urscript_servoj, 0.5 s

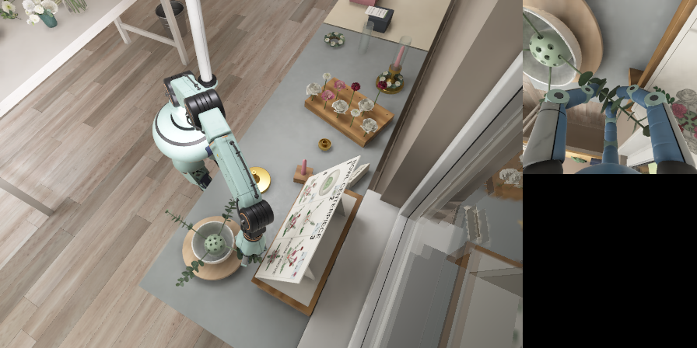R joints 34 49 59 -12 64 -10, 514 -415 180, -9 -23 -97, 95 -31 -1, 25, tips 0 -24 146, 15 12 145, -15 11 146. Torso joints 303. Base. Camera 760 -616 1236, -30 40 -87, 87 49 -7
servoj([0.5848, 0.8497, 1.0360, -0.2064, 1.1247, -0.1785])
rq_move(211)
set_thumb([0.000, -0.024, 0.146])
set_index([0.015, 0.012, 0.145])
set_middle([-0.015, 0.011, 0.146])
set_torso([0.303])
set_base([0.000, 0.000, 0.0000])

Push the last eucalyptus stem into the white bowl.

servoj([0.5984, 0.8191, 1.1262, -0.2105, 1.0638, -0.1780])
rq_move(238)
set_thumb([0.000, -0.020, 0.144])
set_index([0.010, 0.009, 0.143])
set_middle([-0.009, 0.008, 0.143])
